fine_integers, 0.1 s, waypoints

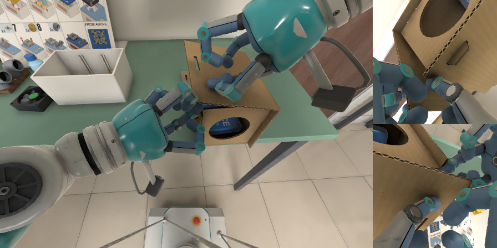R 332 -41 180, 14 60 -79, 18 77 62, 6, tips 0 -1 124, 19 0 91, 0 19 91, -19 0 91. L 307 -17 142, 57 -81 -15, 3 21 -98, 2, tips 0 -4 122, 19 0 91, 0 -20 91, -19 0 91. Base. Head 0 54. Camera 146 0 323, 58 0 -81, 0 -100 0
33199,-4142,18033,3317,28807,9966,642,0,-71,12373,1915,0,9103,0,1911,9119,-1921,0,9117,30686,-1660,14175,-4883,20217,-16540,196,0,-420,12160,1920,0,9109,0,-1956,9097,-1928,0,9062,0,0,0,12,9488

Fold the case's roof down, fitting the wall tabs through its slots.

33327,-4254,17961,3330,28820,9970,618,0,25,12362,1978,0,9087,0,1899,9116,-1932,0,9110,30886,-1672,12870,-4980,20569,-16210,3682,0,3084,13261,1849,0,9191,0,-1867,9126,-1909,0,9099,-23,2,-5,26,9488
